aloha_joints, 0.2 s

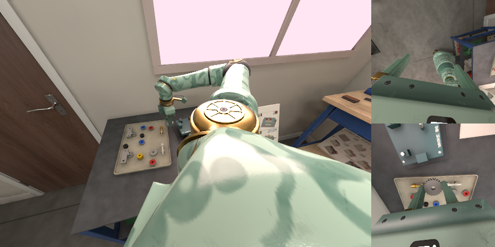R joints 88 101 -101 107 -119 87 -56, 292 -550 140, 1 0 -100, -60 80 0, 43. L joints 134 52 -112 88 158 -127 79, 467 334 423, 0 0 -100, 0 -100 0, 110. Torso joints 402. Base. Head -74 42. Camera 67 -81 595, 20 -71 -67, -96 -27 0
[2.343, 0.899, -1.947, 1.535, 2.764, -2.211, 1.380, 1.00, 1.542, 1.769, -1.758, 1.876, -2.084, 1.526, -0.975, 0.39, 0.402, 0.000, 0.000, 0.000, -1.300, 0.739]

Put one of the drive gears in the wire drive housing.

[2.341, 0.900, -1.946, 1.536, 2.760, -2.209, 1.379, 1.00, 1.535, 1.908, -1.756, 1.873, -2.065, 1.522, -1.180, 0.30, 0.403, 0.000, 0.000, 0.000, -1.299, 0.739]
